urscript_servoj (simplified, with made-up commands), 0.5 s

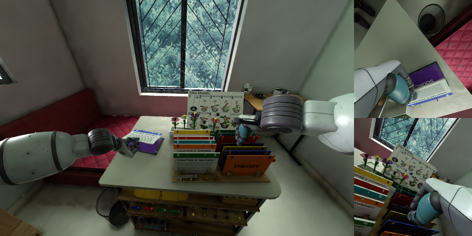R joints 140 69 -109 133 52 -77 84, 646 -284 204, 9 -2 -100, 97 -25 9, 1, tips 21 43 153, 24 73 155, 9 54 93. L joints 106 65 -92 117 -126 41 56, 772 238 79, 93 -30 -22, 28 17 95, 0, tips 21 -50 152, 25 -68 154, 9 -56 79. Torso joints 380. Base. Head 0 32. Camera 243 0 571, 85 0 -53, 0 -100 0
right: servoj([2.4444, 1.2073, -1.9057, 2.3277, 0.8998, -1.3464, 1.4716])
right: rq_move(253)
right: set_thumb([0.021, 0.043, 0.153])
right: set_index([0.024, 0.073, 0.155])
right: set_middle([0.009, 0.054, 0.093])
left: servoj([1.8477, 1.1339, -1.6111, 2.0415, -2.2058, 0.7188, 0.9751])
left: rq_move(255)
left: set_thumb([0.021, -0.050, 0.152])
left: set_index([0.025, -0.068, 0.154])
left: set_middle([0.009, -0.056, 0.079])
set_torso([0.380])
set_base([0.000, 0.000, 0.0000])
set_head([-0.0015, 0.5590])

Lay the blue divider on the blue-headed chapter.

right: servoj([2.4310, 1.3254, -1.9352, 2.3690, 0.8364, -1.3300, 1.4505])
right: set_index([0.024, 0.074, 0.155])
left: servoj([1.8452, 1.1339, -1.6110, 2.0413, -2.2125, 0.7169, 0.9787])
left: set_thumb([0.025, -0.070, 0.144])
left: set_index([0.028, -0.049, 0.146])
set_head([-0.0025, 0.5617])
